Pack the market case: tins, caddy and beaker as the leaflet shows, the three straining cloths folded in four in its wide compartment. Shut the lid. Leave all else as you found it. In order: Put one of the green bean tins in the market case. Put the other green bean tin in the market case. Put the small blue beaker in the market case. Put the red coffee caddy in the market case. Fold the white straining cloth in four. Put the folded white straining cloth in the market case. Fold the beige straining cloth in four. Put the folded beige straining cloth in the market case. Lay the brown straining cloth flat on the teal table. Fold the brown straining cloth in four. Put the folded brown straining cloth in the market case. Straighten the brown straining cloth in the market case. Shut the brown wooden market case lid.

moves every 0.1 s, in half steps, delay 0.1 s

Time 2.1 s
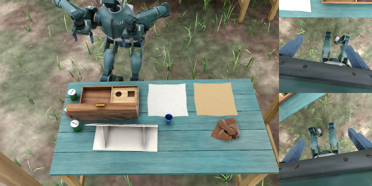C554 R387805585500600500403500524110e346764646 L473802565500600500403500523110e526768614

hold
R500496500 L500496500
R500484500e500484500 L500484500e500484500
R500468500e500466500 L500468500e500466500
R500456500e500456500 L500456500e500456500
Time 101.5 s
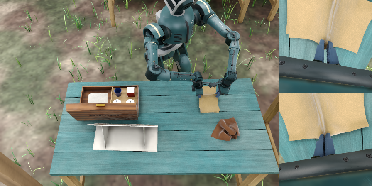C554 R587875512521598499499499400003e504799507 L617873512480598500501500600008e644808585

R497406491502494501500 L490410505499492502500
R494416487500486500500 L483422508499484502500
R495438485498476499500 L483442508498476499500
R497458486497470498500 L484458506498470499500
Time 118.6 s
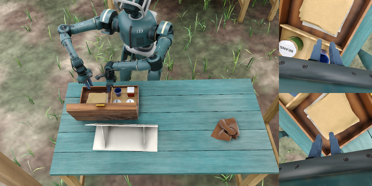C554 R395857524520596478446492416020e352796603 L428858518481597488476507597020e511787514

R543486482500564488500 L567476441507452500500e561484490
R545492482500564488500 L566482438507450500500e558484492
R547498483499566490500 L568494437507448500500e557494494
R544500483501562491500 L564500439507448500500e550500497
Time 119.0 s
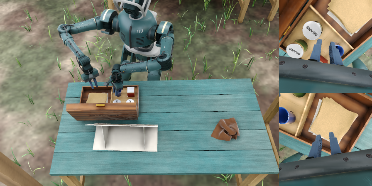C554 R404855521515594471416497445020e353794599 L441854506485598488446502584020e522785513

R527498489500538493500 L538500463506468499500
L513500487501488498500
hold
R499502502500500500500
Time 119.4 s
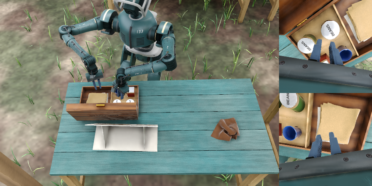C554 R408855519512594467406500466020e356793595 L448854500488598488430500571020e529785512

L500500500500502500500
R500500500
hold
hold
B500502501
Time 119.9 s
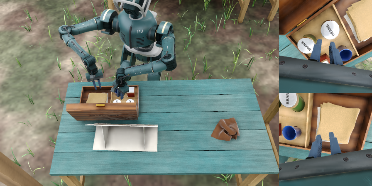C554 R408855519512594467406500466020e356793595 L448854500488598488430500572020e528785512

B500504504
B500507506
B500511509
B500514511
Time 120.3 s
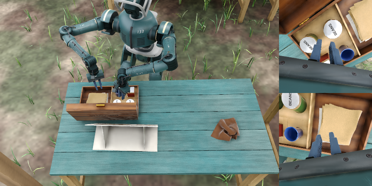C554 R411855518512594468406500465020e357793593 L451854499488598488430500571020e531785512

B500517514
B500519516
B500522518
B500524520
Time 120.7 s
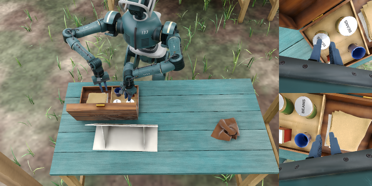C554 R423855511514594468408500461020e368793583 L464854495488598487426500568020e546785512

B499527522
B499529524
B499531525
B500533527
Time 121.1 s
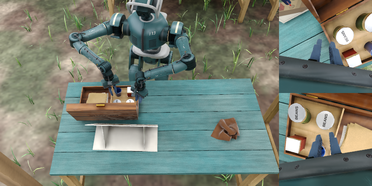C554 R440855505516594469411500455020e379793574 L482854490489598486423500563020e560785512

B500534528
B499535529
B499537530
B499538531
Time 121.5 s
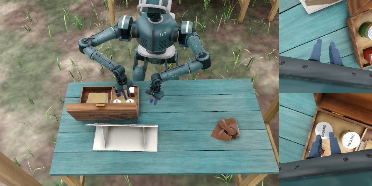C554 R464855496518594471415500448020e397793560 L507854485490598486418500557020e583785514

B499539532
B499539533
B499539533
B499539532
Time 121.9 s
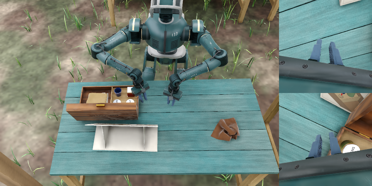C554 R492855490521594472420500440020e419793547 L536854483492598485412500548020e609785519

B499539532
B499539532
B499538531
B499537530
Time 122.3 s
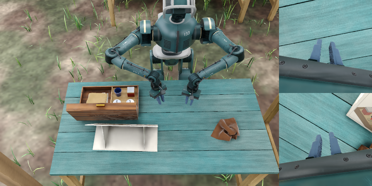C554 R525855485524594475427500431020e449793533 L569854483493598484408500538020e640785528

B500535529
B500534528
B499532527
B499530525
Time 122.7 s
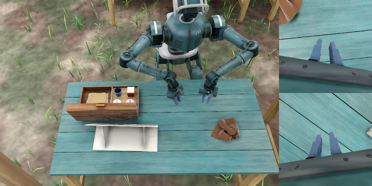C554 R548855484526594477433500426020e466793527 L592854486495598483405500531020e657785535

B500528523
B500526521
B500524520
B499522518
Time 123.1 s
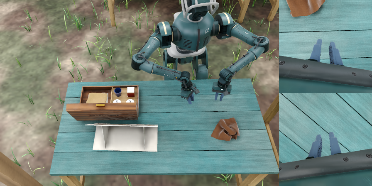C554 R569855485527594479438500421020e484793522 L613854490496598483403500524020e675785543

B500519515
B500515513
B500512511
B500510508
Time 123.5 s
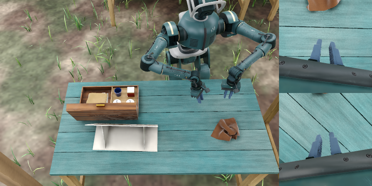C554 R584855486528594480442500418020e497793519 L627854493497598483402500519020e686785550

B500507505
B500504503
hold
hold
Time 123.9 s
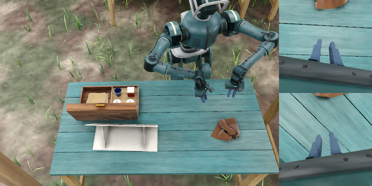C554 R589855487529594480444500417020e502793518 L633854495497598483402500518020e690785552

hold
hold
R508508458 L505508474
R518516414 L508514448
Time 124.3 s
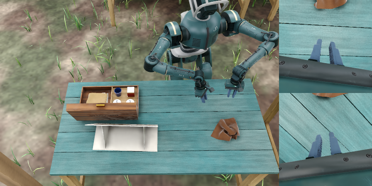C554 R589855486529594480444500417020e503793517 L632854494497598483402500518020e689785551

R524520397 L510520437
R523520398 L510518440
R520518401500502500500e567516477 L510516440
R521518399e575514480 L510516437
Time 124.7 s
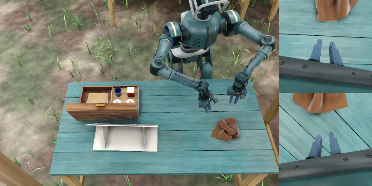C554 R593859467528594481444500417020e512797513 L634858483497599483402500518020e685790548

R523518398 L509518439e458522477
R521518406 L508516443e457520479
R512510441 L506508466
R504504479 L502504489
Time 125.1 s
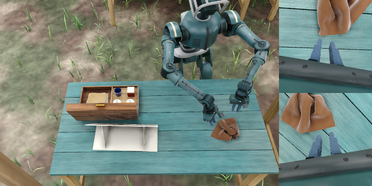C554 R597862446528594481443500418020e530801510 L636861470497599483402500518020e676795543

hold
hold
R510536495500498500516 L502536494498500499516
R519570489 L500570488498498499500
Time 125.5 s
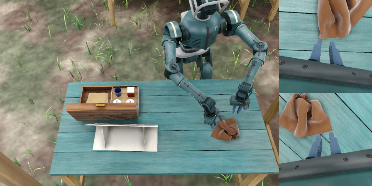C554 R598863443528594480443500418020e533802510 L636862468497598483402500518020e675795542

R522584488 L500586488501496498500
R519574489500498500500 L500576488500496500500
R513560494 L499558494
R507544497 L499540497
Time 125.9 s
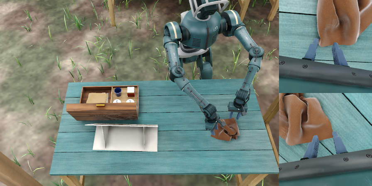C554 R602880440528594482445500417036e546814511 L637880466497598483401500515036e669807541

R501530498 L501530498e491512499
R500524500 L500524500
R500514500 L500514500
hold
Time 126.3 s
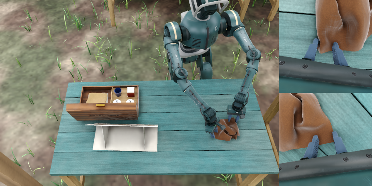C554 R603885440529594481445500417036e548817512 L637885465497598482401500515036e668809541

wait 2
R499512502502500501490 L500506500501498498490
R499512502502500501490 L500506500501498498490
R499512502502500501490 L500506500500500500490
R501512503502500501490 L503506499500500500490
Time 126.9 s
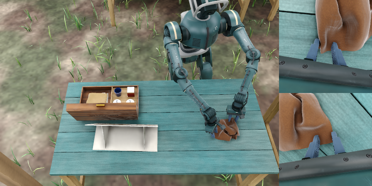C554 R603885440528594480445499417027e548817512 L636885465498598482401500514027e668810540

R501512503502500501490 L503506499501500498490
R501512503501500498490 L503506499501500498491
R501512503501500498490
R499512502502500501492
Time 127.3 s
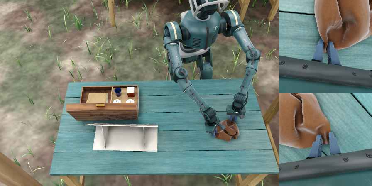C554 R603885440529594480445500417017e548817512 L636885465498598482401500515008e668810540

R499512502
hold
hold
L502506501502500501505
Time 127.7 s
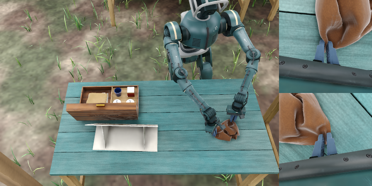C554 R603885440529594480445500417009e548817512 L636885465498598482401500515008e668810540

hold
L502506501501500498500
L500506500501500498496
hold
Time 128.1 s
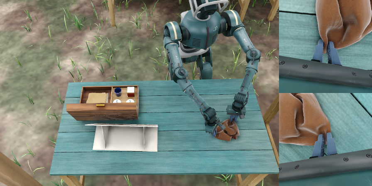C554 R603885440529594480445500417009e548817512 L637885465498598482401501515013e668810541

hold
hold
hold
R499508502 L502502501500500500495
R499506502 L502500501
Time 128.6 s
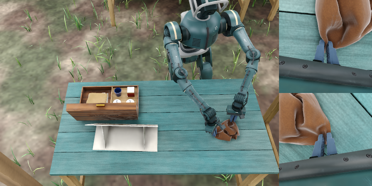C554 R603885440529594481445500417008e548817512 L637885466498598482401500515003e668809541

R499506502502500501495 L501500498
hold
hold
hold
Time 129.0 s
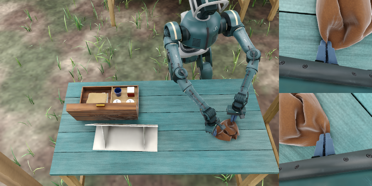C554 R603885440529594481445500417003e548817512 L637885465498598482401501515003e668809541

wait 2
R492468509502512501490 L499472502
R482430520502524501500e426442485 L498442503499502502500
R476408525502530501500e428430486 L498424503
R477408528502532501500e442432493 L498426506
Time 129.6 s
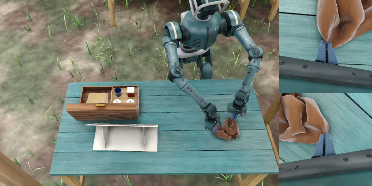C554 R600873443525594477433500426002e536807510 L636875466497598482401500516003e672803541

R480410527503532502500 L498428503500502500500
R480412530503532502500 L498428503497504501500
R480420535502536501500 L496428502
R480426537503542499500e470444509 L496426499497502501500e506460506
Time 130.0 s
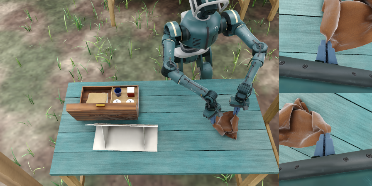C554 R596856449519595474419500442002e529797510 L636861467497598480402500517003e674797542

R481434540504546501500e479444510 L493426496497502501500e498460506
R483438544503548502500 L492428495497504501500e495464504
R482440546503548502500 L487428491496506502500e492466505
R482440546503546502500 L488430490494504501500
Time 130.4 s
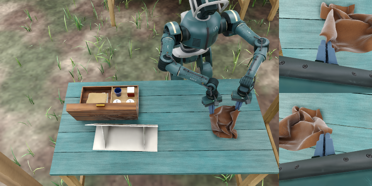C554 R592842458509595471404501473002e523785512 L634845466496598478402500520003e674788543

R481440547503546502500 L488428490494504501500
R483440548504548501500 L487428491497504501500
R483440548504548501500 L487428491497506501500
R483444544502544501500 L488432490494504501500
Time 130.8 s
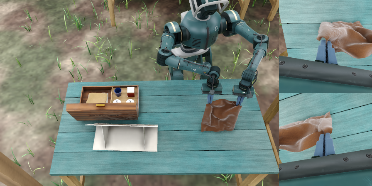C554 R588829469498596472400501508002e521777515 L631829464494597476403500523003e671782544

R490464529502528501500 L493456493
hold
R500500500 L499500497500502500500
hold
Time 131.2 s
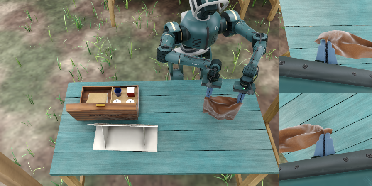C554 R587822474493596473403500524002e521772517 L630821463493596474403500524003e669778544

R500500500
hold
hold
hold
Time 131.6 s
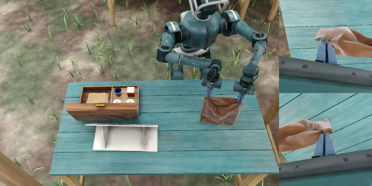C554 R587822474493596473403500524002e521772517 L630821463493596474403500525003e668778544

hold
hold
hold
hold
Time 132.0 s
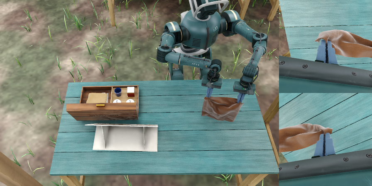C554 R587822474493596473403500524002e521772517 L630821463493596474403500525003e668778544

hold
hold
hold
hold
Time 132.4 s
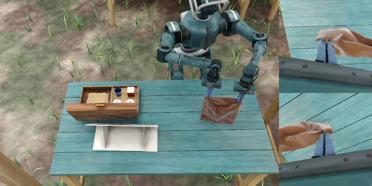C554 R587822474493596473403500524002e521772517 L630822463493596474403500525003e668778544

hold
hold
hold
hold
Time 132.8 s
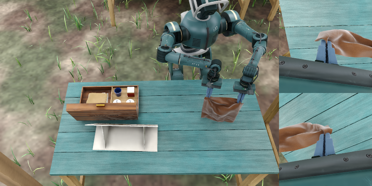C554 R587822474493596473403500524002e521772517 L630821463493596474403500525003e668778544

hold
hold
hold
hold
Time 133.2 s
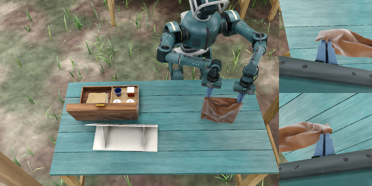C554 R587822474493596473403500524002e521772517 L630821463493596474403500525003e668778544

hold
hold
hold
hold
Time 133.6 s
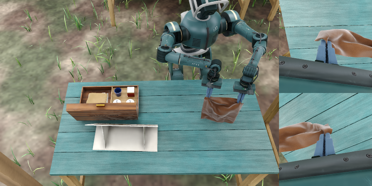C554 R587822474493596473403500524002e521772517 L630821463493596474403500525003e668778544

hold
hold
R503538521503502499500e497506498 L507538522503500499500e526504508
R507576545508502498500e492520495 L515576543508500498500e550516511
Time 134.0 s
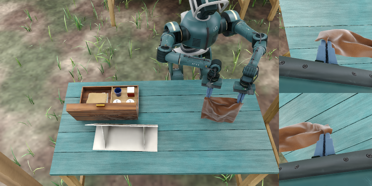C554 R587823474494596473403500524002e521772517 L630822463493596474403500525003e668778544

R512584563511500498500 L523586560511498498500e560520518
R517574573511500498500 L521576571511500498500
R520568580509500497500 L520570580511500498500
R520566580509500497500 L520568580511500498500
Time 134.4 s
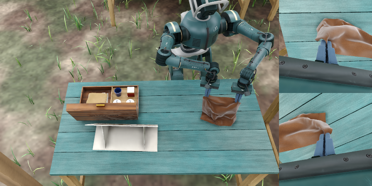C554 R590841489495598480403500525002e520777515 L634840477495598481403500525003e681782547

R520566580511500498500 L520568580511500498500
R520566580511500498500e518524490 L520568580511500498500e544514524
R520566580511500498500e523524491 L520566580511500498500e540512523
R520566580511500498500e527530489 L521566581511500498500e537518524
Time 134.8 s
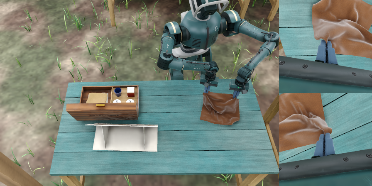C554 R594855506497599488403500525002e523782513 L639855494497599488403500524003e692786553

R521566578512500496500e529534488 L520566580511500498500e534524525
R521566578512500496500 L520566580511500498500e531520522
R521564578509502497500 L520566580511500498500
R519562577509500497500 L519562577511500498500
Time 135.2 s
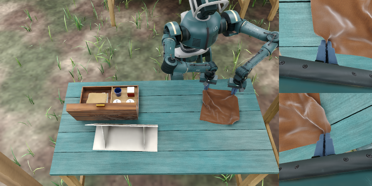C554 R598870523499600496403500525002e529790511 L643869512499600496403500524003e699790558

R517552569512500496500 L517552569512502496500
R514542562514500497500 L516544560514502497500
R513536554514500497500 L513536554514500497500
R513530546514500497500 L512530548514500497500
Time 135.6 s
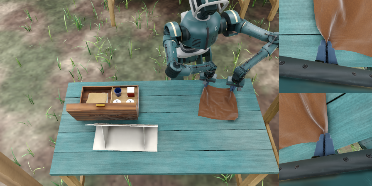C554 R602881538501600505403500525002e536799510 L647880526501600505403500525003e704795562

R507516526 L508516529509500497500
R502506508504500498500 L503506509
hold
hold
